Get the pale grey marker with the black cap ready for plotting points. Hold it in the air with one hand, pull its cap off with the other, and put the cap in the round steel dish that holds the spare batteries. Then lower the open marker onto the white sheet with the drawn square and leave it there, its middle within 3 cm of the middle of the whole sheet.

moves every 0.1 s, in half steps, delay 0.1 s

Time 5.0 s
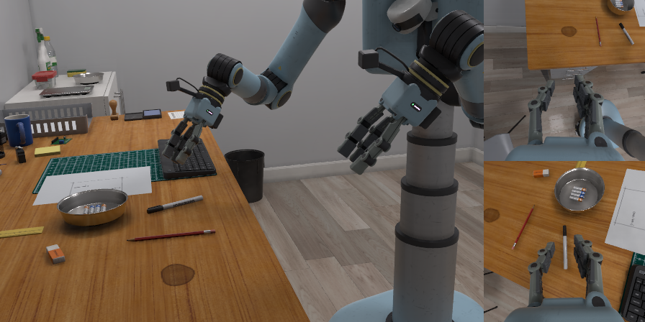C518 R457592546450577460446509584036e515570638 L538567455437577507497488599036e616560507

R500528500e496530501 Le491522489
R500524500e497524501 Le492516491
R500518500e499520502 Le495514494
R500514500e500516500 Le495512494
R500512500e500512500 L500502500
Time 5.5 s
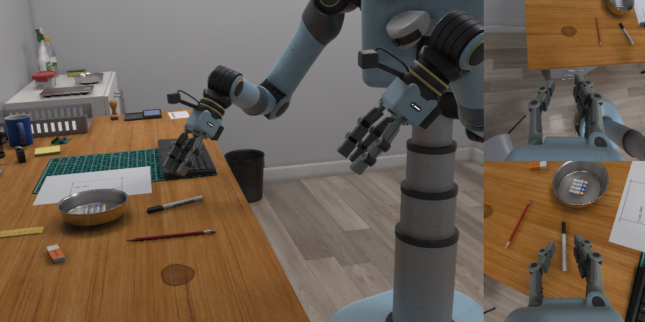C518 R456598546450577459446509584036e514577639 L538567455437577508497488599036e614566505

Re500508500
hold
R502500501
hold
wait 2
R496504499503500497492 L502500501
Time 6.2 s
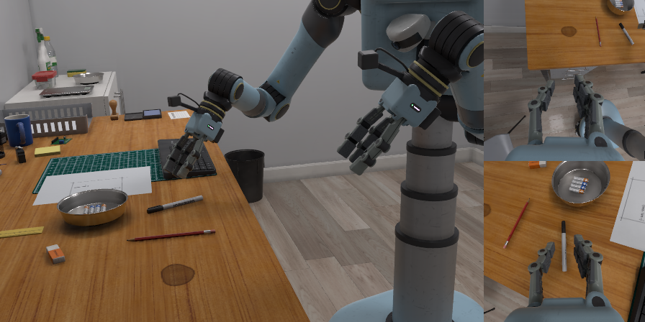C518 R457599546450577459446509584036e514579639 L538567455437577508497488599036e613567504

R489508494507500492500
R483514488511500485500
R478518483515498478500
R475520480519498474500
R474520477519498473500
